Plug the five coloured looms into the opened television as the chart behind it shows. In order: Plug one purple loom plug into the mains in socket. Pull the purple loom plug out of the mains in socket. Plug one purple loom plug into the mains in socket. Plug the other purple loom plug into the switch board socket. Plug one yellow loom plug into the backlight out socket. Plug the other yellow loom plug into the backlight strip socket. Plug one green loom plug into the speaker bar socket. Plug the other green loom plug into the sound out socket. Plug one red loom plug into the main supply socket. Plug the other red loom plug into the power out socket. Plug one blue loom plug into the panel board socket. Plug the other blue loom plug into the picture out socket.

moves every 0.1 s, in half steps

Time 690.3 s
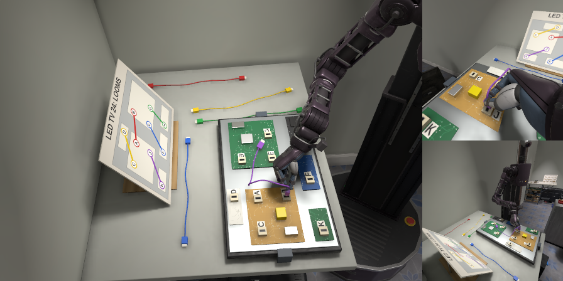C551 R540733393512583445401505487000t514532605i515544606m505538553r491536547l482535543e584701483

R498498499500470500500
R499498498500464500500
R499498498500460500500
R497498497500458500500
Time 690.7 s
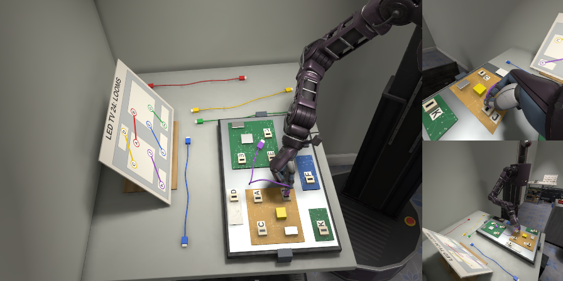C551 R539732393526583450408505462000t514532605i516543606m505538553r491536547l482535543e573694488

R497498497500458500500
R499496496500458500500
R499496496500460500500
R499498496500460500500
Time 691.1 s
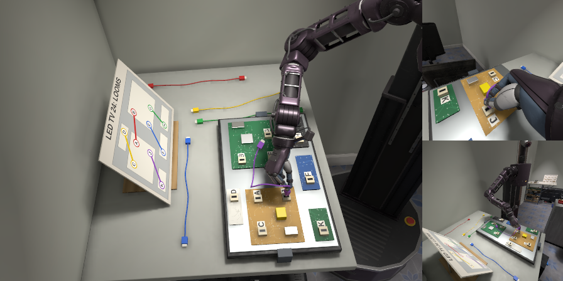C551 R539732393539583460423505436000t514532605i516543606m505538553r491536547l482535543e560683489

R499500498500460500500
R499498498500458500500
R499498498500460500500
R499498496500460500500
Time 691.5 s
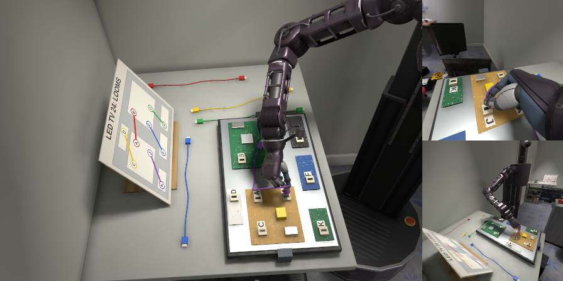C551 R539732393548583472444505417000t514532605i516543606m505538553r491536547l482535543e551675485

R502498494501458498500
R504498493501456498500
R504498495498458499500
R504498495498458499500
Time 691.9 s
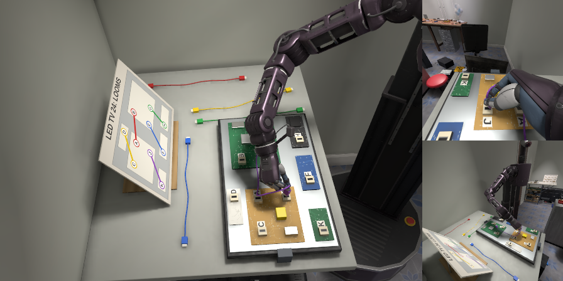C551 R539732392555582488471505404000t514532605i516543606m505538553r491536547l482535543e549676478

R504498495500458500500
R504498495501460502500
R501500496499460502500
R501500496500462500500
